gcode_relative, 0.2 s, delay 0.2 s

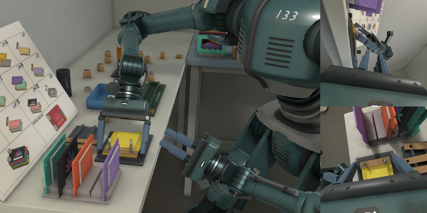R 438 -115 32, 35 45 -82, 79 -61 0, 100. L 334 -64 57, 58 -73 35, -31 20 93, 23. Base. Camera 753 637 517, -45 -79 -42, -87 48 2

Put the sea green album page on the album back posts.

T1 G91 G1 X2.0 Y-0.3 Z39.5
